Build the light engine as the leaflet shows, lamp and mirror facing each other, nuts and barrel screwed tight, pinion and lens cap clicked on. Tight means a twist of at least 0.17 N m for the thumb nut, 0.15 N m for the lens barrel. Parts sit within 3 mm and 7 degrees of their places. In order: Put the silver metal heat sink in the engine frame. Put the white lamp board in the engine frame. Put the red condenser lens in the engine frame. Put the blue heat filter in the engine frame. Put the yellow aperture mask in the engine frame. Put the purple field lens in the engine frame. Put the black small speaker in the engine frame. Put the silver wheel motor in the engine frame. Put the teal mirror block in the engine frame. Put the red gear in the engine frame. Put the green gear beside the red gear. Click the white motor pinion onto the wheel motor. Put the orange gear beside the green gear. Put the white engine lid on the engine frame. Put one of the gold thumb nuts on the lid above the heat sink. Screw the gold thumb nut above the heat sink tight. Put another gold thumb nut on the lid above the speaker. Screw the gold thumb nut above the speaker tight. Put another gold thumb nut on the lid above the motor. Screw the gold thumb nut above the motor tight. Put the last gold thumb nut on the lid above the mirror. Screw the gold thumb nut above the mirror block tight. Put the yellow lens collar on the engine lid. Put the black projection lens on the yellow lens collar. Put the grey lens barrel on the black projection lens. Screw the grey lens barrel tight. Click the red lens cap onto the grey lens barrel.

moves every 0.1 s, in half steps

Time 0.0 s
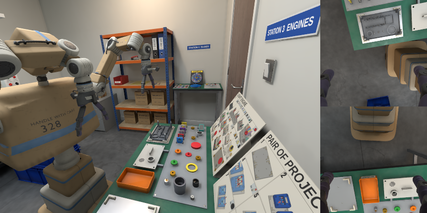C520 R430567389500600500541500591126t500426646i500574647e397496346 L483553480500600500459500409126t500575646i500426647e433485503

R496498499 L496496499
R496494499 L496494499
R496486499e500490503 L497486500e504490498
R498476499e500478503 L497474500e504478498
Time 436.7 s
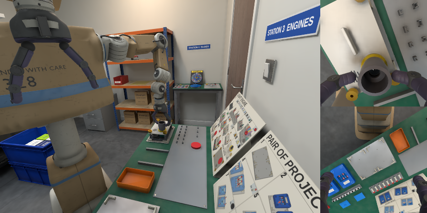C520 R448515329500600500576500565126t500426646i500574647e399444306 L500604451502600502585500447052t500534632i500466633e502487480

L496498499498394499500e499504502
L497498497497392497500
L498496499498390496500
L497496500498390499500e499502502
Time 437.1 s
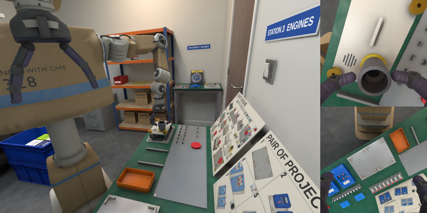C520 R448515329500600500576500565126t500426646i500574647e399444306 L500604451502600502598498522052t500534632i500466633e501487480

L498498499497392497500
L498498499497392497500
L497498500498394499500e497504503
L497496500498392499500
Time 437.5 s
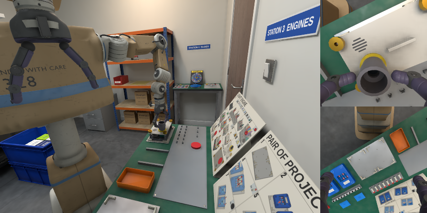C520 R448515329500600500576500565126t500426646i500574647e399444306 L501605451501600502554497584052t500534632i500466633e501488481

L498496499498392496500
L498498499498392496500
L498498499497394497500e493506505
L499496502497390497500
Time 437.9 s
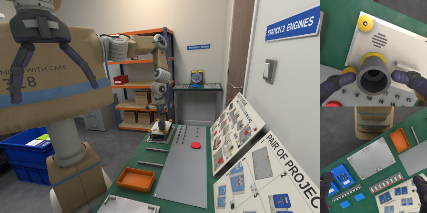C520 R448516329500600500576500565126t500426646i500574647e399444306 L501605450502600502479498598051t500534632i500466633e500488481

L499496502497392497500
L499496502497394497500
L497498500497394497500
L497498500497392497500e499504502
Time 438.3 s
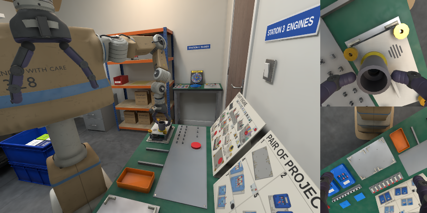C520 R448515329500600500576500565126t500426646i500574647e399445306 L501605451502600502416501555051t500534632i500466633e500488482

L499498502497390497500
L499496502497392497500
L496496502498392499500e493502505
L497496500498398499500
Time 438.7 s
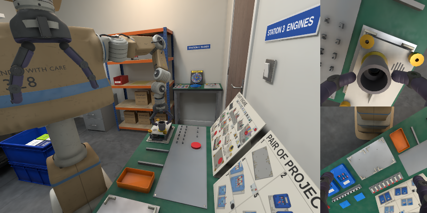C520 R448516329500600500576500565126t500426646i500574647e399444306 L501604451502600502402502480051t500534632i500466633e499489482

L497498500500434497500
hold
hold
hold
L498496499t500495498i500505498
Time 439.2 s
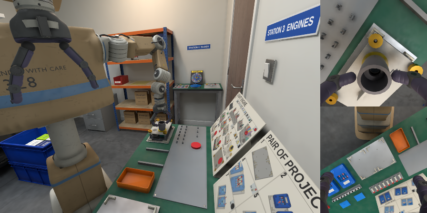C520 R448515329500600500576500565126t500426646i500574647e399445306 L501605451502600503408503461051t500534632i500466633e499489482

L500496497500502500500
L498496499500504500500t500496498
L498498499500510500500t500503501i500503499
L497498500500542500500i500506499
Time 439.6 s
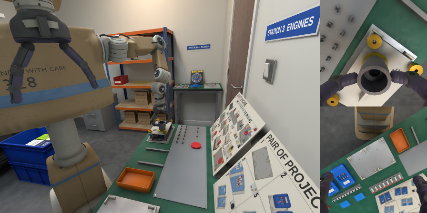C520 R448515329500600500576500565126t500426646i500574647e399445306 L501605451502600503406503465044t500532631i500471631e499489482

L497498500502580501500
L497496500503600503500t500498499i500503498e500498500
L497496497503608503500t500495498i500506497
L494498498503608503500t500492498i500510496
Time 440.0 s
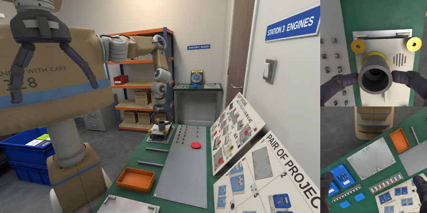C520 R448516329500600500576500565126t500426646i500574647e399445306 L501605451502600503407501538043t500532631i500473630e499489482

L494498498503608503500t500493498i500510496
L496496499502608504500t500494497i500511496e504500498
L496496499502608504500
L494498500503610503500
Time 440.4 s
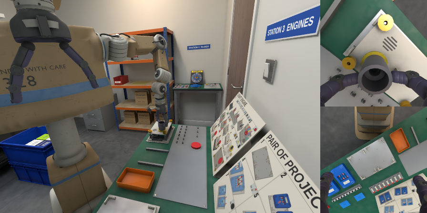C520 R448515329500600500576500565126t500426646i500574647e399444306 L501605450502600502461499592041t500531631i500473630e500488481

L493498499503608503500e500502500
L494496500503608503500
L493496502503608503500
L495496503503608503500
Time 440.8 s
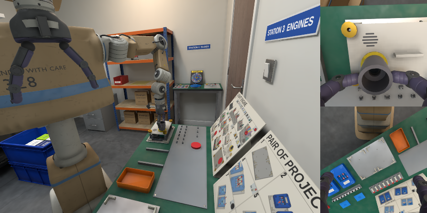C520 R448515329500600500576500565126t500426646i500574647e399444306 L501605450502600502537497593041t500532631i500474630e501488481

L495496503503610503500
L496498505504610501500
L496496505503608500500e500500500
L496496505503608503500
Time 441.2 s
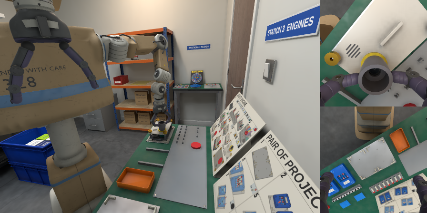C520 R448515329500600500576500565126t500426646i500574647e399444306 L500605450502600502592498539041t500532631i500474629e502488480

L499496504503606503500
L499496504503606500500
L499496504503608500500e500498500
L500498503503608503500
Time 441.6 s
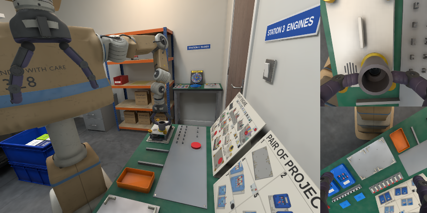C520 R448516329500600500576500565126t500426646i500574647e399444306 L500605450502600503593500463041t500532631i500474630e502488480

L500498503503606503500
L500496503502608501500e499498502
L502496501502606501500
L502496501502608501500
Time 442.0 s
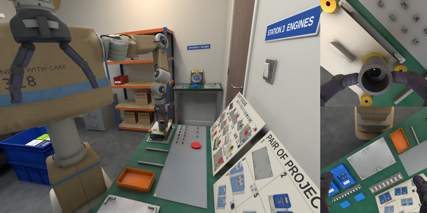C520 R448515329500600500576500565126t500426646i500574647e399444306 L500605451502600503540502408041t500532630i500474630e503487479

L500498500502610501500e500498500
L501498498502606501500
L501496498503610503500
L500496497503608503500
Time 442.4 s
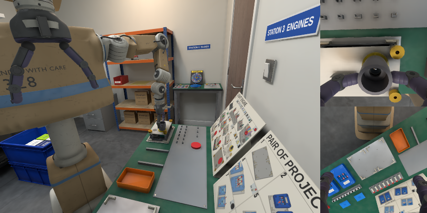C520 R448515329500600500576500565126t500426646i500574647e399444306 L501605451502600503464504407041t500531630i500473630e503487479

L500498497502602501500e500504500
L498498499502566501500
L498496499500526500500
hold
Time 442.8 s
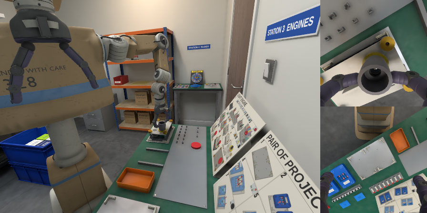C520 R448516329500600500576500565126t500426646i500574647e399444306 L501605451502600503431503428041t500531630i500473630e503487479

hold
L498496499500498500500t500496499i500508497
L498496499500490500500t500499499i500503499
L496498499498454499500t500501501i500499500
L496498499498416496500t500503505i500497500
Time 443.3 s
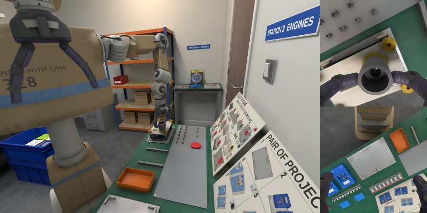C520 R448515329500600500576500565126t500426646i500574647e399444306 L501605451502600502441503419043t500532630i500473630e503487479

L497496500498396496500i500497500
L496496502498392499500t500501502
L496498502498392499500t500498498i500496502e496504505
L497498500497390497500t500499498i500496503
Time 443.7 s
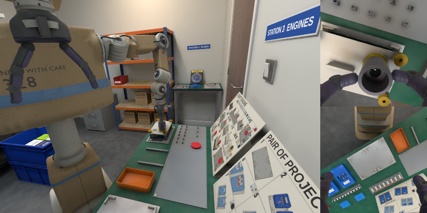C520 R448515329500600500576500565126t500426646i500574647e399444306 L501605451502600503514502401048t500534634i500469631e503487479

L496498499498390496500
L494496500498390496500
L496496499497390497500
L497498500497390497500e497504503
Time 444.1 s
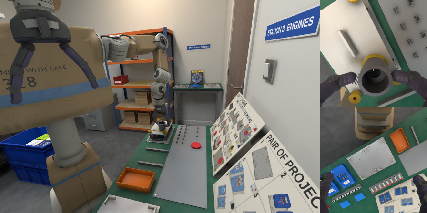C520 R448516329500600500576500565126t500426646i500574647e399444306 L501605451502600503580500440051t500534633i500466633e502487479

L497498500497390497500
L498496499497390497500
L496496499498392499500
L496498499497392497500t500501500e499504502
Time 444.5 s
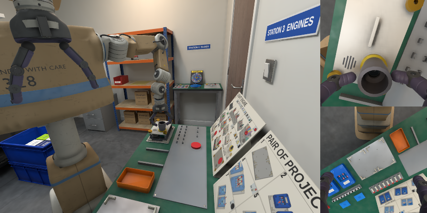C520 R448516329500600500576500565126t500426646i500574647e399444306 L500605451502600503599498515051t500534633i500466633e502488480

L498498499497388497500
L498496499497390497500
L498496499497392497500e499506502
L498498499498392496500
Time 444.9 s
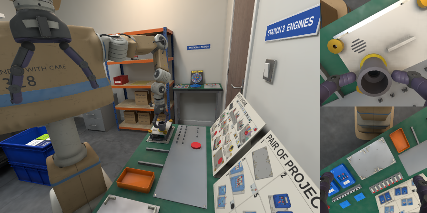C520 R448516329500600500576500565126t500426646i500574647e399444306 L501605450502600502558497582052t500535633i500466633e501488480

L499498502497390497500
L497496500497388497500e493502505
L498496499497392497500
L498498499497390497500
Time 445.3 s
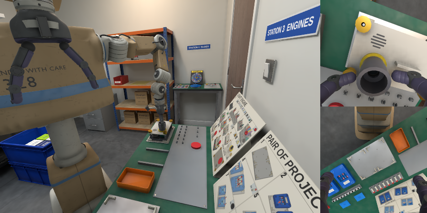C520 R448516329500600500576500565126t500426646i500574647e399445306 L501605450502600502483498598052t500535633i500466633e500489481

L499498502497390497500
L499498502497390497500
L499496502497390497500e492502506
L499496502497398497500
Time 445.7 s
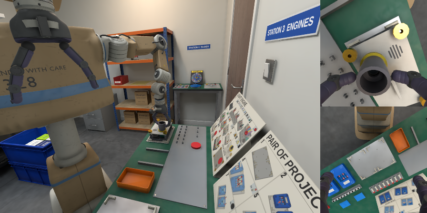C520 R448516329500600500576500565126t500426646i500574647e399445306 L501605450502600502417501556052t500535633i500466633e500489481

L497496500498434499500
L497498500500476500500
hold
hold
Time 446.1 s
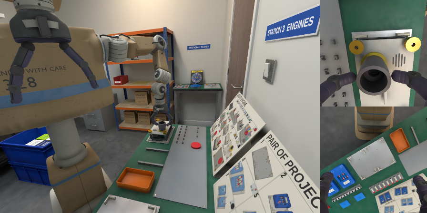C520 R448515329500600500576500565126t500426646i500574647e399445306 L501605450502600502405501530052t500535633i500466633e500489482

Lt500495497i500505497
L497496497500502500500
L498496499500504500500
L498496499500512500500t500500501i500506499
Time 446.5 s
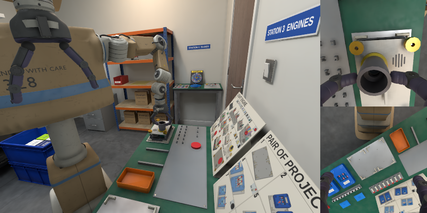C520 R448515329500600500576500565126t500426646i500574647e399445306 L501605450502600502405501531044t500531630i500470631e500489481

L498498499500544500500t500503502i500505500
L496498499502582501500t500502501i500501500
L496498499503604503500t500497499i500503498
L496496499503610503500t500494498i500508496e504502498
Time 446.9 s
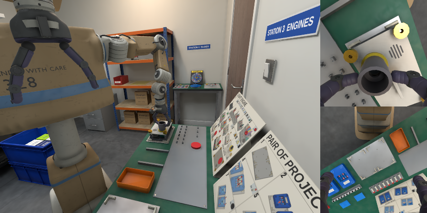C520 R448516329500600500576500565126t500426646i500574647e399445306 L501605450502600502432500573044t500533632i500472631e501489481

L496496502502610501500t500492498i500511496
L496496502502612501500
L496496502503614503500t500493496i500511496e501500498
L496496499503612503500
